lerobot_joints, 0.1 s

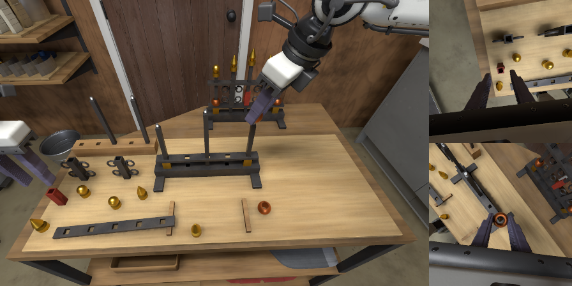R joints 115 40 -105 100 -76 68 14, 524 -125 239, 25 24 -94, 70 -72 0, 34. L joints 94 72 -95 99 -89 89 27, 442 409 127, 0 0 -100, -1 -100 0, 45. Torso joints 362. Base. Head -3 46. Camera 150 -4 532, 69 -4 -72, -5 -100 0
{"right_j1.pos": 114.7, "right_j2.pos": 40.2, "right_j3.pos": -105.2, "right_j4.pos": 99.8, "right_j5.pos": -76.3, "right_j6.pos": 68.5, "right_j7.pos": 13.6, "right_grip.pos": 27, "left_j1.pos": 93.7, "left_j2.pos": 71.7, "left_j3.pos": -94.7, "left_j4.pos": 99.5, "left_j5.pos": -89.4, "left_j6.pos": 88.6, "left_j7.pos": 27.0, "left_grip.pos": 36, "t1.pos": 361.7, "forward.pos": 0.0, "left.pos": 0.0, "turn_left.pos": 0.0, "pan.pos": -3.0, "tilt.pos": 45.9}

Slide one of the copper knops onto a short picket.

{"right_j1.pos": 113.5, "right_j2.pos": 40.6, "right_j3.pos": -105.6, "right_j4.pos": 100.2, "right_j5.pos": -77.1, "right_j6.pos": 67.3, "right_j7.pos": 13.7, "right_grip.pos": 0, "left_j1.pos": 93.7, "left_j2.pos": 71.7, "left_j3.pos": -94.7, "left_j4.pos": 99.5, "left_j5.pos": -89.4, "left_j6.pos": 88.5, "left_j7.pos": 27.1, "left_grip.pos": 36, "t1.pos": 361.7, "forward.pos": -0.2, "left.pos": 0.0, "turn_left.pos": 0.0, "pan.pos": -2.9, "tilt.pos": 45.9}
